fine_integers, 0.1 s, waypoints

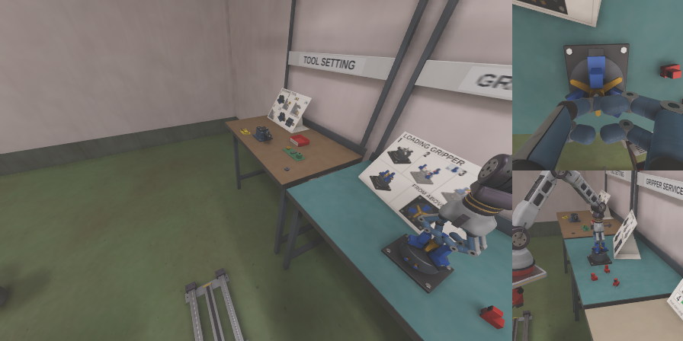R 803 -37 132, 0 0 -100, -47 -88 0, 0, tips 1 4 144, 18 11 108, -18 11 109, -18 -11 108. Base. Camera 248 242 610, 65 47 -60, 59 -81 0
80298,-3684,13244,-30450,7630,38,0,52,389,14355,1842,1139,10848,-1842,1098,10857,-1842,-1130,10797,0,0,0

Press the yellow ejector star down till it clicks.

79894,-3978,12744,-30443,7492,21,0,97,-356,14911,1842,1243,10903,-1842,1110,10849,-1842,-1181,10800,1,3,3
